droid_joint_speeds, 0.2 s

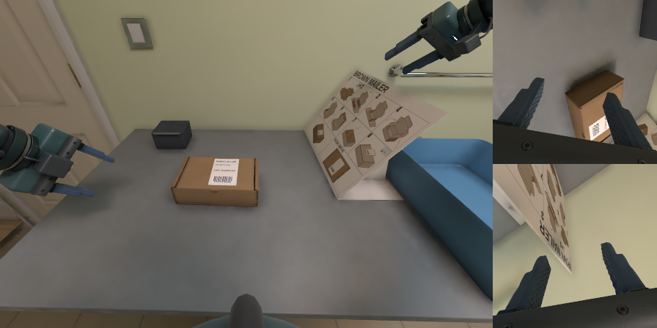R joints 116 44 -96 40 -62 71 7, 675 -400 327, 65 35 -68, 1 88 47, 60. L joints 118 89 -105 125 -89 66 -80, 429 324 149, 52 -25 -82, 72 -39 57, 70. Torso joints 300. Base. Head 0 38. Camera 116 0 421, 79 0 -61, 0 -100 0

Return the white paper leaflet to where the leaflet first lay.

[0.00, -0.01, 0.00, 0.00, 0.00, 0.00, 0.01, 0.45, 0.00, 0.01, 0.00, -0.01, 0.00, -0.01, -0.01, 0.37, 0.000, 0.000, -0.100, 0.02, 0.00, 0.00]
